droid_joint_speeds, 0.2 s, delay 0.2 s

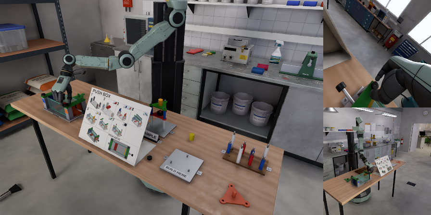R joints 83 46 52 31 -78 -58, 283 -694 131, 0 -1 -100, 90 -43 0, 16, tips 19 31 149, 20 81 150, 8 52 89, -14 49 80. Torso joints 744. Base. Camera 1448 -273 734, -86 13 -49, 14 99 2

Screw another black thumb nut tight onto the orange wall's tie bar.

[-0.01, 0.01, -0.02, 0.00, 0.01, 0.00, 0.86, 0.000, 0.000, 0.000, 0.000, 0.000, 0.000, 0.000, 0.000, 0.000, 0.000, 0.000, 0.000, 0.000, 0.001, 0.000, 0.00]
